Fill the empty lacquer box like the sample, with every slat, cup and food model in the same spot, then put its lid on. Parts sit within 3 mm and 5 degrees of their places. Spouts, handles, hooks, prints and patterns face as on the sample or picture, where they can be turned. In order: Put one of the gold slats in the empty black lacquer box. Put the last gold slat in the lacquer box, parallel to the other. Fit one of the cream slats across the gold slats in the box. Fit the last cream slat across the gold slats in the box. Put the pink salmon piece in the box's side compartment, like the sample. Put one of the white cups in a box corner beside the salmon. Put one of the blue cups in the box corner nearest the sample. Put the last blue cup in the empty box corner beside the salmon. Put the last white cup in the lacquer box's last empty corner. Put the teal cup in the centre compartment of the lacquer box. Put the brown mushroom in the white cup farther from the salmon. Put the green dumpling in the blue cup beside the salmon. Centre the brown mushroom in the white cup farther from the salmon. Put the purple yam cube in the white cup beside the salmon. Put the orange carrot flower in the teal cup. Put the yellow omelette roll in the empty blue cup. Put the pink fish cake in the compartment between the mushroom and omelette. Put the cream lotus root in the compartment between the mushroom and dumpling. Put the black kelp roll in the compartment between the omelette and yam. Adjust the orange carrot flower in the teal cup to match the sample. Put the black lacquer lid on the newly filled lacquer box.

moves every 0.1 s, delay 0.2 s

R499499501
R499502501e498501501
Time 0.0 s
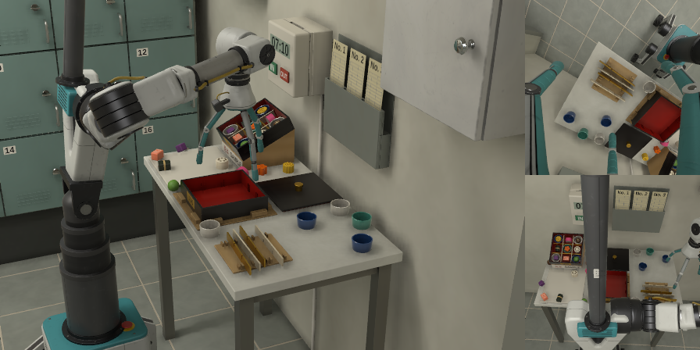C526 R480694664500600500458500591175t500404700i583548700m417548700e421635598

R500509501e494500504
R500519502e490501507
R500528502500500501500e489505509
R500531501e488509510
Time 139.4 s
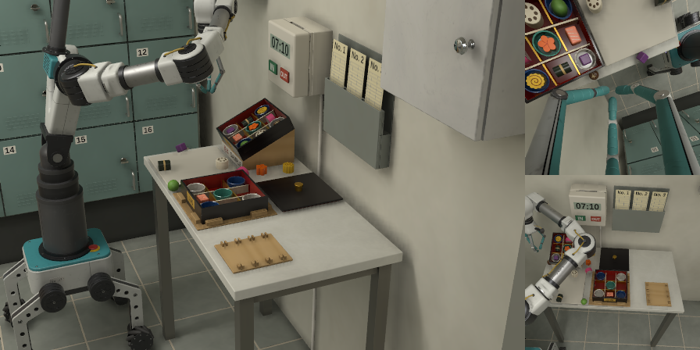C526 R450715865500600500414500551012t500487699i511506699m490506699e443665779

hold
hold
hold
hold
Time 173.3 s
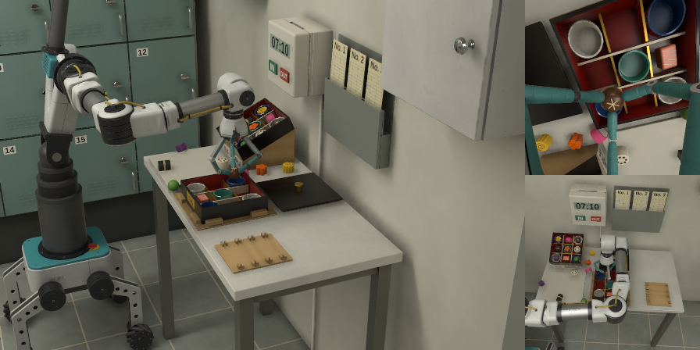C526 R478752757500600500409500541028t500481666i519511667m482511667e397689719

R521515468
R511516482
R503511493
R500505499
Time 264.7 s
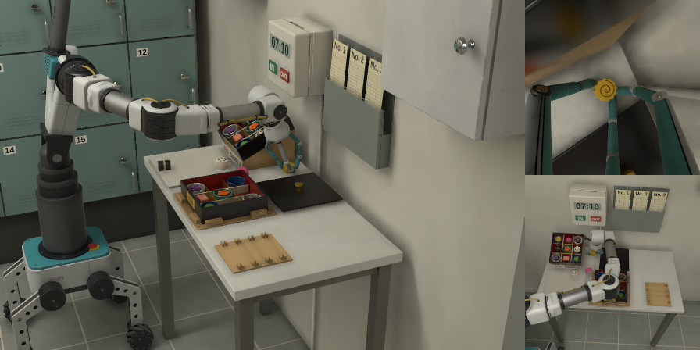C526 R522764807534590526581486443027t500462700i508507700m491506700e423694737

Rt500508499i497491498m505493498
Ri497492498m504492498
hold
hold
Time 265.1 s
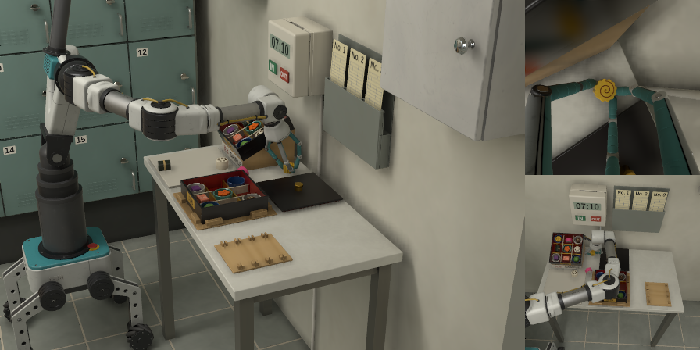C526 R522764807534590526581486443025t500462700i508505700m492505700e423694737

R498493499
R496486496
R493471492
R488459488
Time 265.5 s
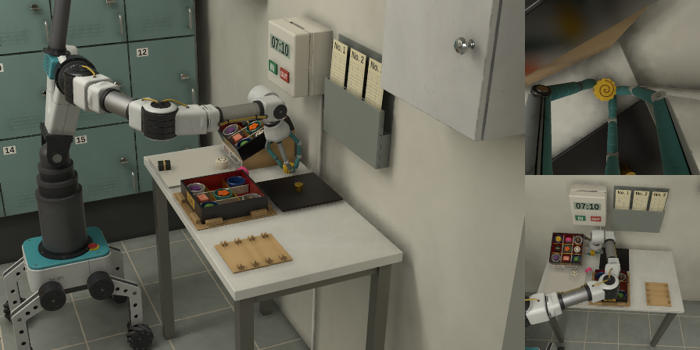C526 R522763806534590526581486443025t500461700i508505700m492505700e422694737

R471460487
R452469486
R436481486
R428489485
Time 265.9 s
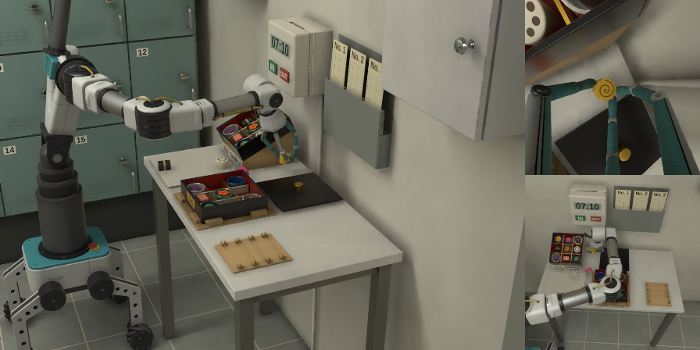C526 R517753803534590526581486443025t500461700i508505700m492505700e419692734

R425494486
R424497486
R423498487
R423499489e441502473
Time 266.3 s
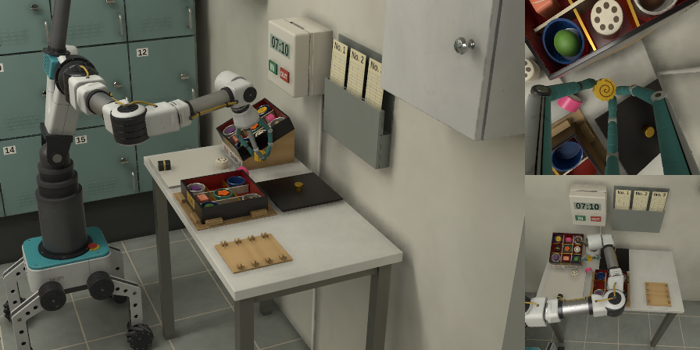C526 R495749798535590526581485443025t500461700i508505700m492505700e404691723

R423498493
R424500497
R429506502
R438512506
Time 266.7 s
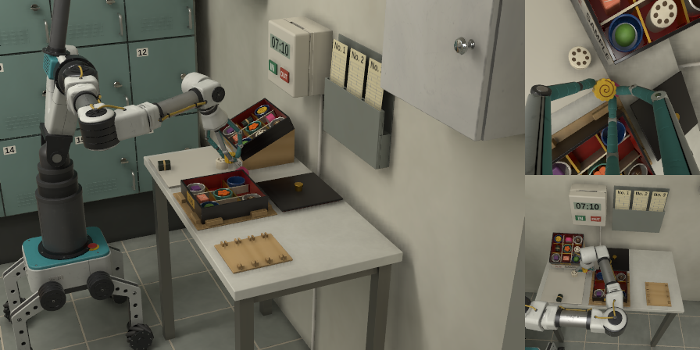C526 R468749795535590526581485443025t500461700i508505700m492505700e380691712

R457517506
R476518504
R490513502
hold
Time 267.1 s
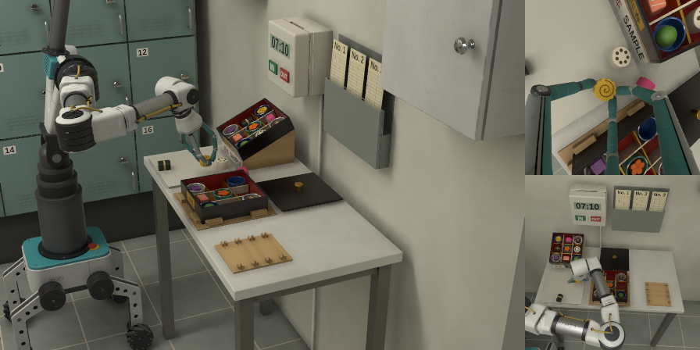C526 R453753796535590526581485443025t500461700i508505700m492505700e370691710

R498502501
hold
hold
hold
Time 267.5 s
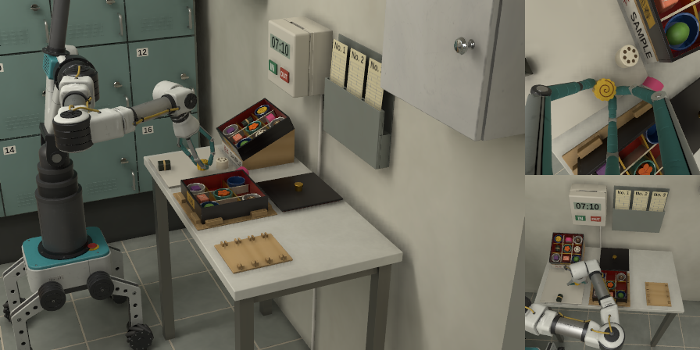C526 R451756796534590526581486443025t500461700i508505700m492505700e368691710

R500503500e499504500
R500507500500500501500
R500511501
R499513501
R499511501499500501500
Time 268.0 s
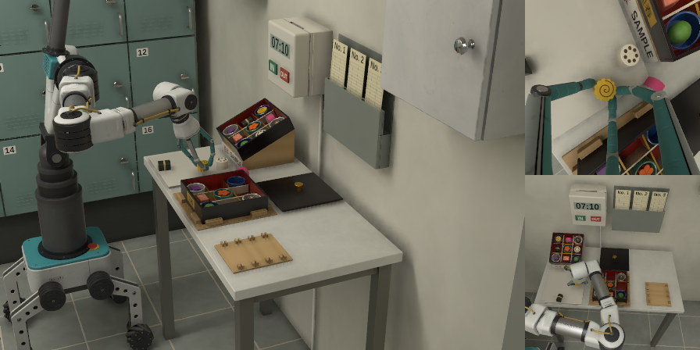C526 R451757796534590526581486443025t500461700i508505700m492505700e368691710

R498508501
hold
R499501501500500500500
hold
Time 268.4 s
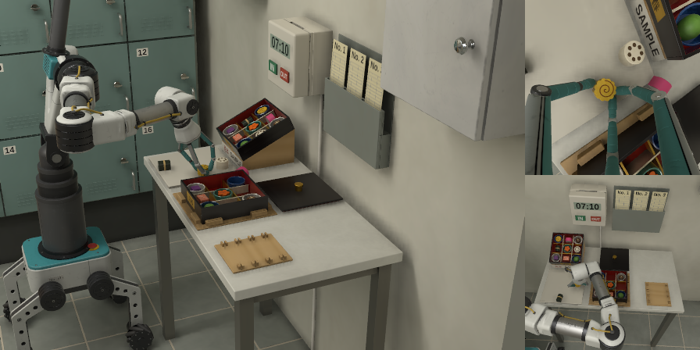C526 R451761796533591526581487443025t500461700i508505700m492505700e370691710

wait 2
Rt500493500i504502500m496502500
Rt500492501
Rt500491501
Rt500496500i501501500m499501500
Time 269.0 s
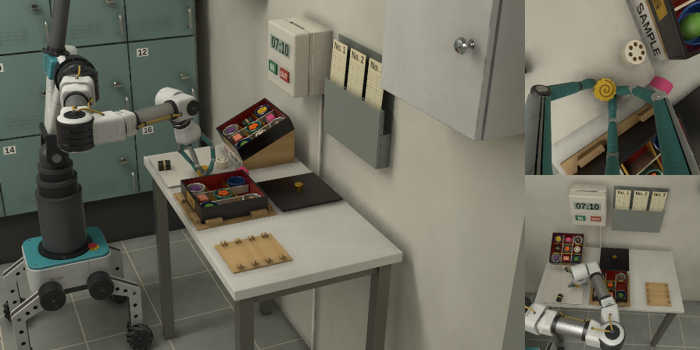C526 R451762796532591526581487443030t500458700i510505700m491505700e370691710

Rt500501499i499500500
Rt500503499
hold
hold
Rt500501500
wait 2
R498495500
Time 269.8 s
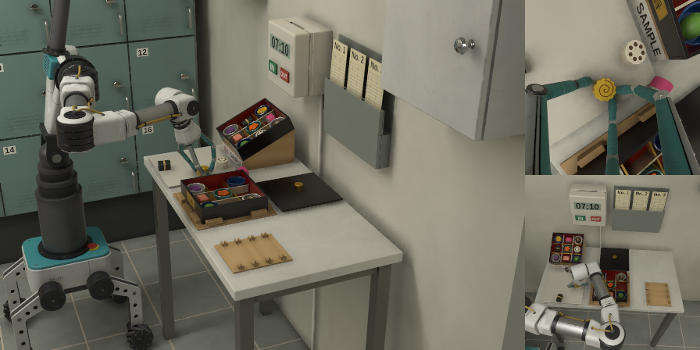C526 R451762796533591526581487443034t500455700i511506700m489507700e370691710

R498490499
R497484498
R496479497
R496476499497495500500
R496475501493490501500
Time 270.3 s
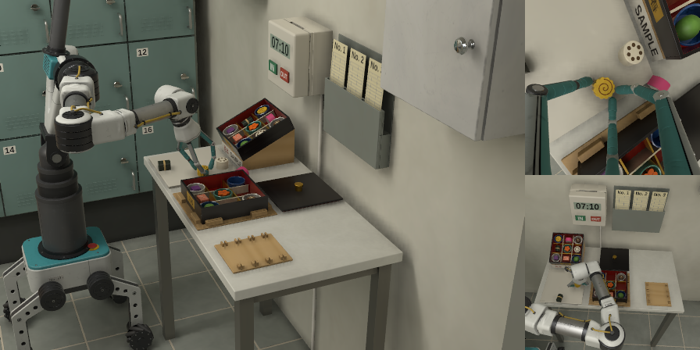C526 R451758796533591526581487443034t500455700i511506700m489507700e369691710

R498478504488481503500
R499482506485474504500
R499484507483469506500
R499486507482466507500
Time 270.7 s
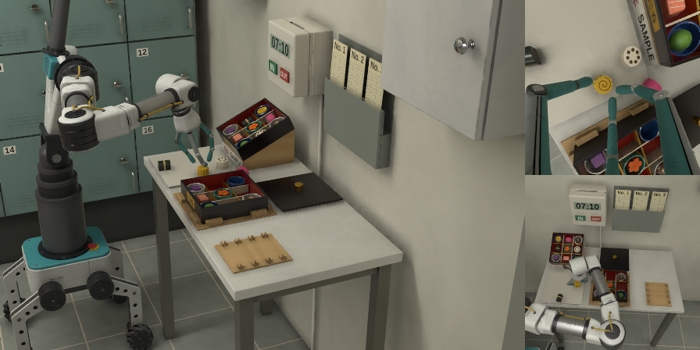C526 R450752796528593522588484455034t500455700i511506700m489507700e372691710

R499486508483465508500
R500486508484465508500
R499486508486465509500
R499488509487466510500
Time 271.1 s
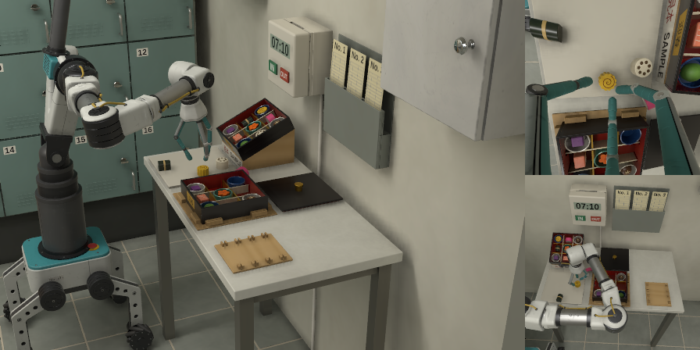C526 R449748797514598512599486493034t500455700i511506700m489507700e387690715

R498493508490473508500
R498499506494482506500
R498501503497491503500
R498501502
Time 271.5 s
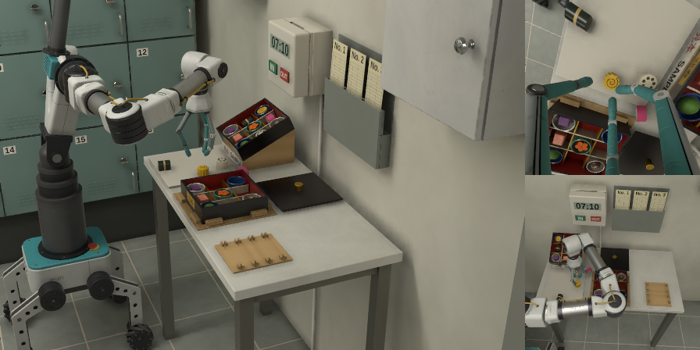C526 R448745799502600502596498529034t500455700i511506700m489507700e402690721

hold
hold
hold
Rt500514500i510506500m490506500
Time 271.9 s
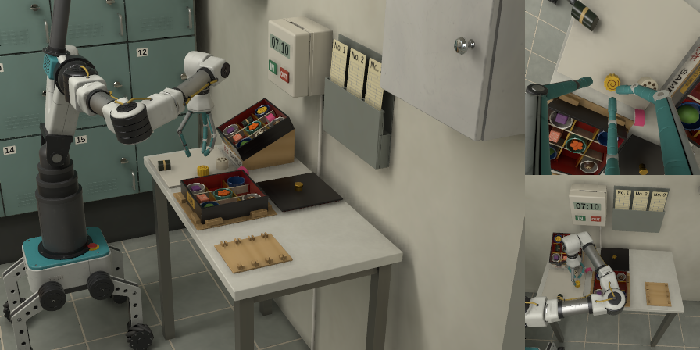C526 R448746799500600500594500534034t500455700i511506700m489507700e405690723

Rt500516500
Ri511506500m489506500
Ri506504500
hold
hold
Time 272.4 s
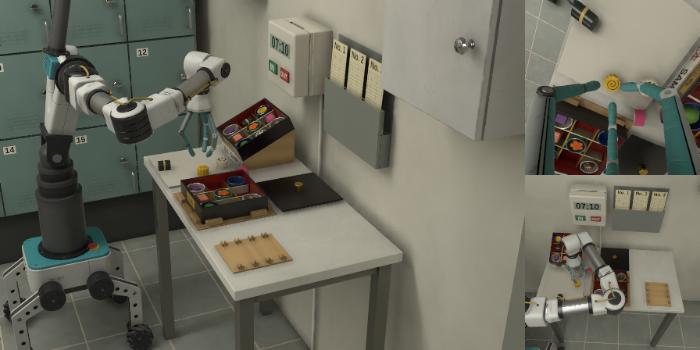C526 R448746799500600500594500534040t500470700i521512700m479512700e405690723

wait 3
R499502500t500501500
R499508500
R498517500499499500500
R498524501
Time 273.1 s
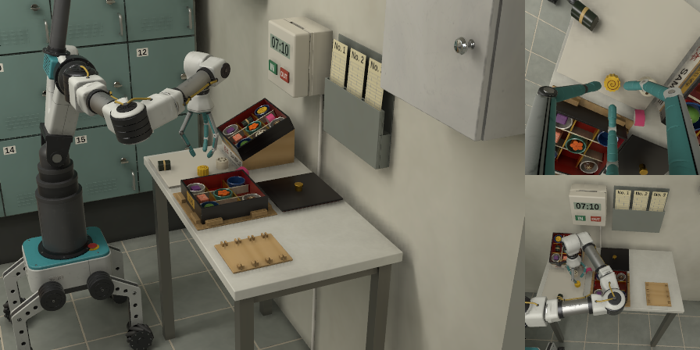C526 R448747799500600500594500534044t500472700i525515700m476514700e405690723

R499525501
R499522501
R499516501
R498511501
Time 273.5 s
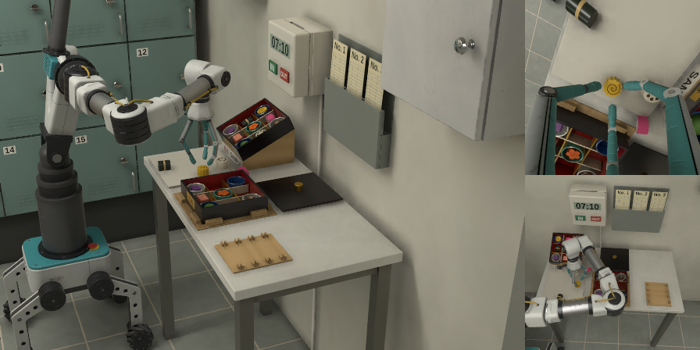C526 R448755799500600500594500534044t500472700i525515700m476514700e404691723

R499506501
hold
hold
hold
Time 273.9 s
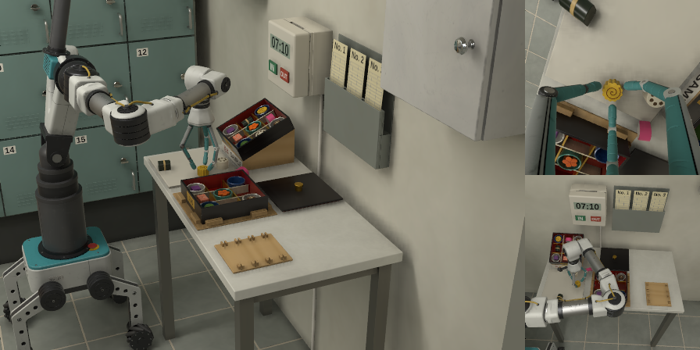C526 R448758799500600500594500535044t500472700i525515700m476514700e404692723

hold
Rt500506500i495497500m505497500
hold
Rt500506500i495497500m505497500
Rt500506500i495497500m505497500
Rt500506500i495496500m505497500
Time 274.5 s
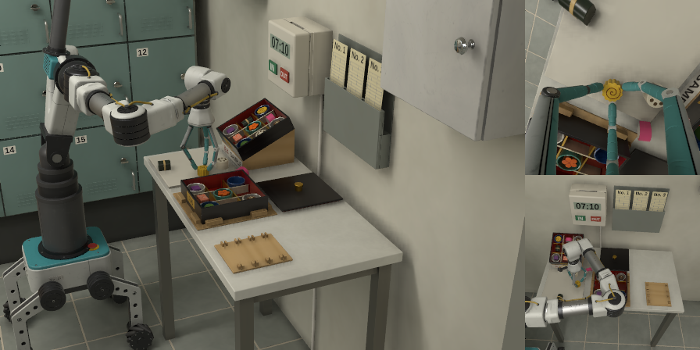C526 R448758799500600500594500535035t500477700i521512700m479512700e404692723

Rt500503499i496497498m504498498
Rt500506497i490494496m510495496
Rt500506497m509495496
Rt500507498i491495497m509495497
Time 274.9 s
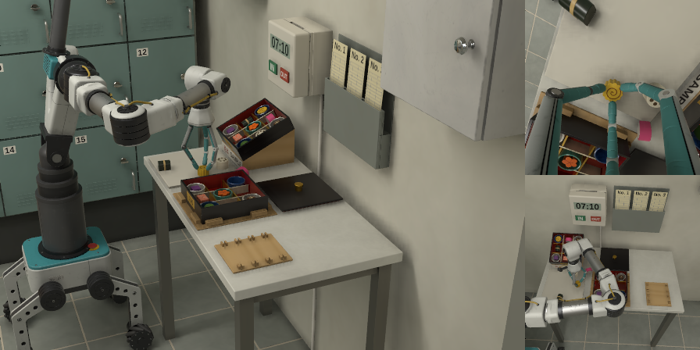C526 R448758799500600500594500534026t500481700i517510700m483510699e404692723

Rt500507498i489494497m511494497
Rt500509498i488494496m512493496
Ri486493496m514493496
hold
Rt500510497
hold
R498499500
R498497500
R499492500
R499485500
R501477499500506500500
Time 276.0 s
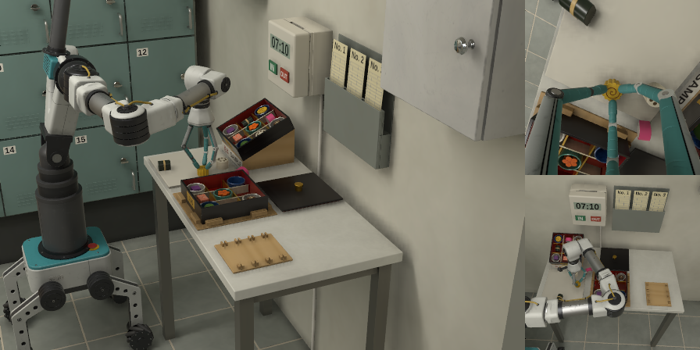C526 R448758799500600500594500535022t500483699i515509699m485509699e404691722

R504471496500516500500
R507470493500526500500
R510474490500535500500
R512479488500540500500
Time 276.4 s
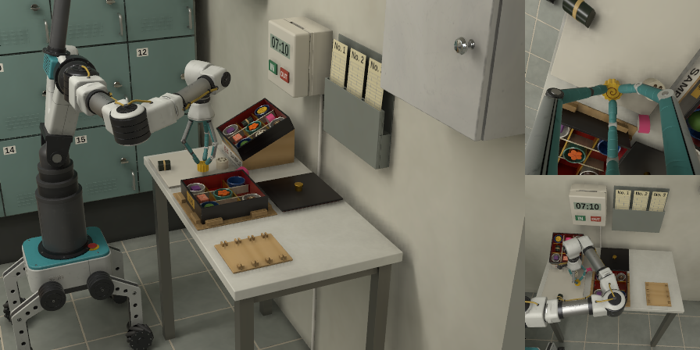C526 R449751798500600500597500526022t500483699i515509699m485509699e404691723

R513483486500542500500
R515487485500543500500
R515489484500543500500
R516492484499543500500
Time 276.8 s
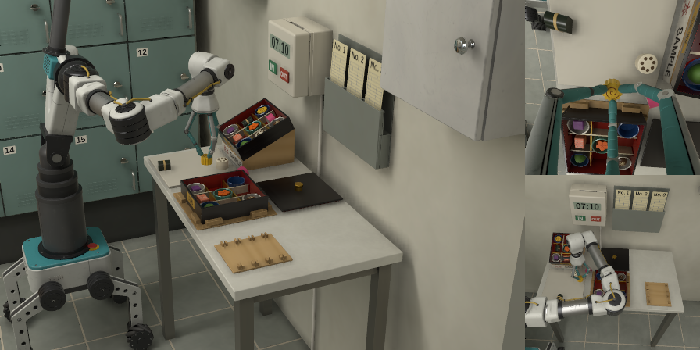C526 R453744794500600500599500483022t500483699i515509699m485509699e404690722

R516493483499543499500
R517494483499543499500e498497498
R517495483500543499500e498497498
R517497483500543499500e497498497
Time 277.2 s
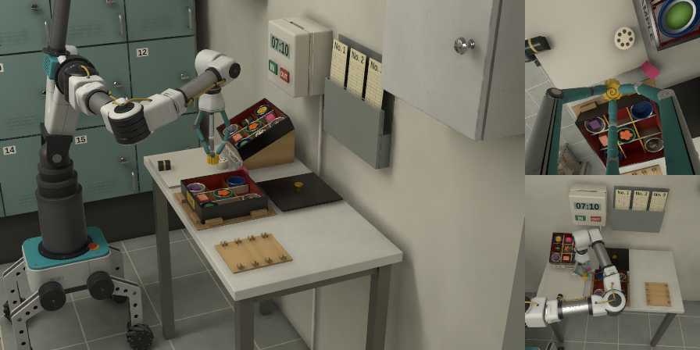C526 R459742789499600500580500440022t500483699i515509699m485509699e403690722

R517498483500543499500e498499499
R517499483500543500500
R517498483500544500500
R516499482500544500500
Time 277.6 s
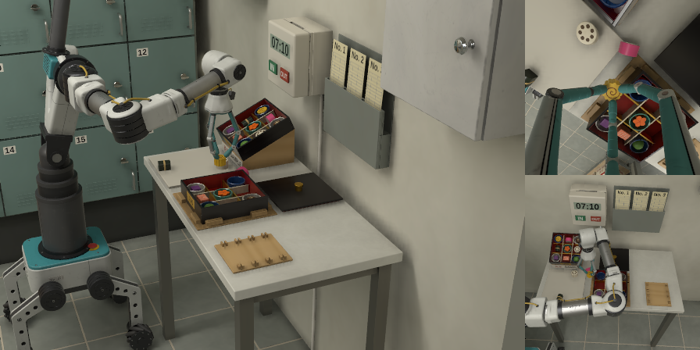C526 R464742784500600500548500413022t500483699i515509699m485509699e403689722

R517500483499543499500
R517503482499542499500
R518506482499541499500
R516511484500533500500
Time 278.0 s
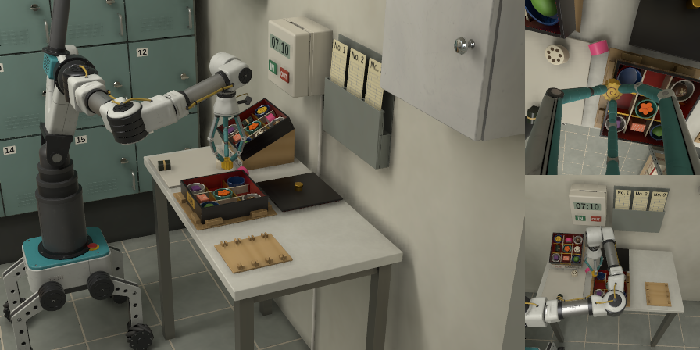C526 R470742777500600500496500400022t500483699i515509699m485509699e403689722

R511515489500522500500
R505514495
R501509498
hold
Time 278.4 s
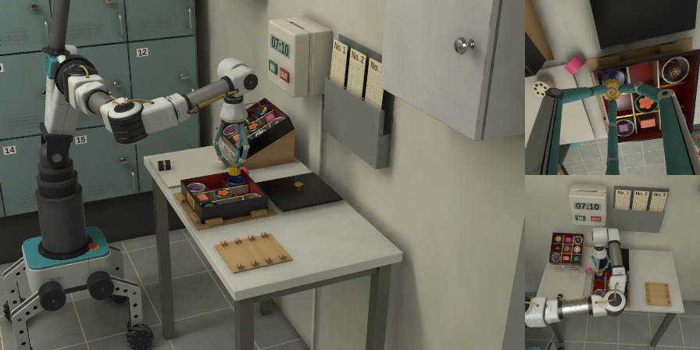C526 R475745773499600500464500407022t500483699i515509699m485509699e403690722

hold
hold
hold
R498504501499501500500
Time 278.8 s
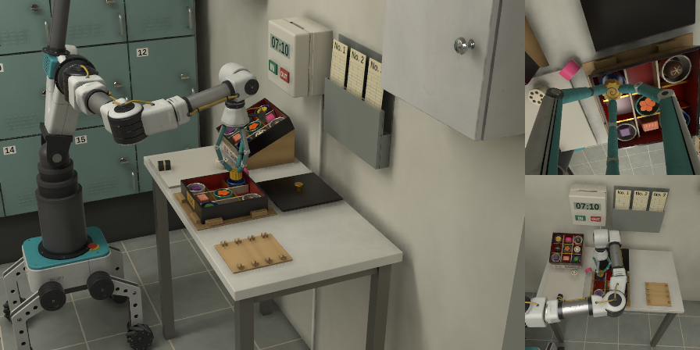C526 R476748772500600500461500408022t500483699i515509699m485509699e403690722

R498511500
R499517500
R499520500
R499517501
R499512501
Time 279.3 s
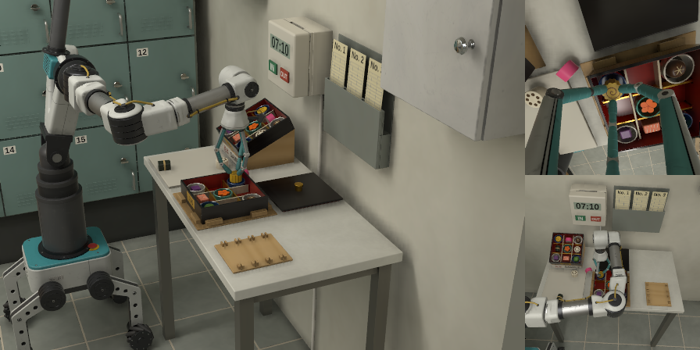C526 R475751772499600499460499408022t500483699i515509699m485509699e403690722

R499506501
hold
hold
hold
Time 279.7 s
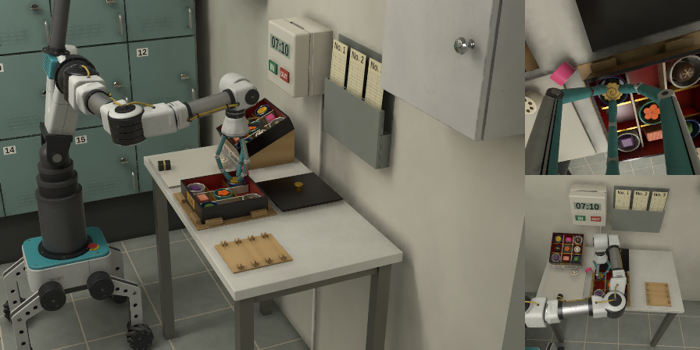C526 R476756772499600499460499408022t500483699i515509699m485509699e402691722

hold
Rt500508498i488493496m512493496
R499497500t500503499i495496498m505496498
Rt500497501i501500500m498500500
Rt500495501i504502500m496502500
Rt500494501i505503500m495503500
Rt500497500i503502500m497502500
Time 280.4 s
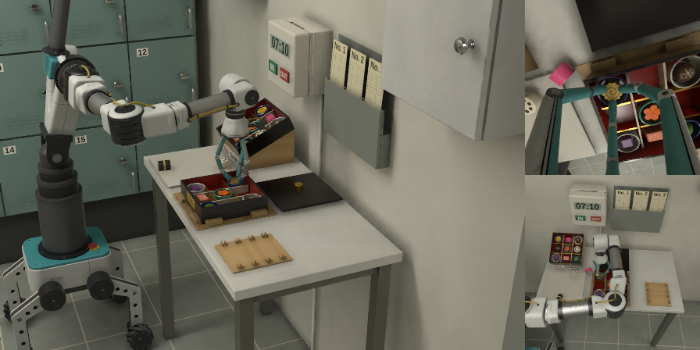C526 R476756772499600499460499408023t500481699i516509699m484509699e402691722

hold
hold
R498494501
R498489501500501500500
R499483503500505500500
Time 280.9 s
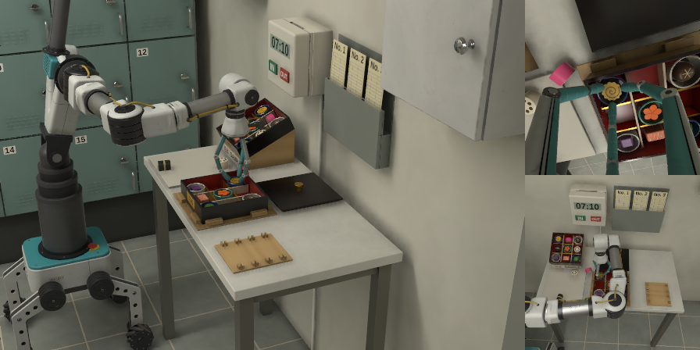C526 R476756772499600499460499408032t500477699i520511699m480511699e402691722

R500479504500511501500
R502480506501521501500
R502483506501531502500
R502487507501537502500
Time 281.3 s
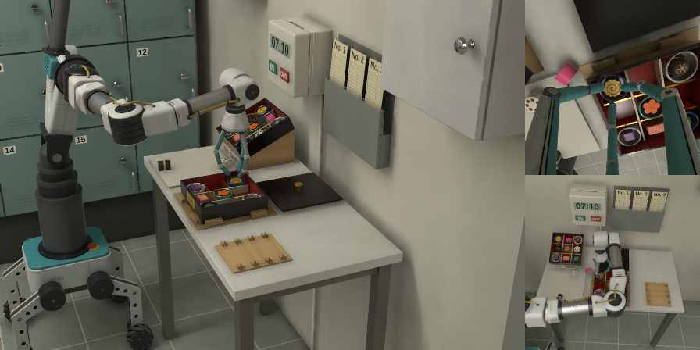C526 R476750773499600500451499413032t500477699i520511699m480511699e404690722

R502490507501541502500
R502492508501542502500e507497503
R502493508500542502500
R502493509500542503500
